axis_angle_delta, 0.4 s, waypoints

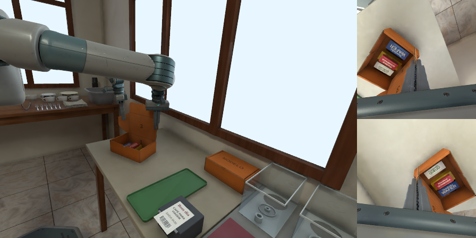R 682 -156 188, 7 12 -99, -86 51 0, 2. L 611 97 188, 12 -6 -99, 44 90 0, 2. Base. Camera 72 -896 556, 70 64 -31, 69 -72 7

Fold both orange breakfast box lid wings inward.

right position: -1.0 0.8 0.1; rotation: 0.00 0.01 -1.00 20.0; gripper: 0.0
left position: -0.4 -1.1 0.1; rotation: 0.00 0.01 1.00 19.2; gripper: 0.0
base: 0.0 0.0 0.0
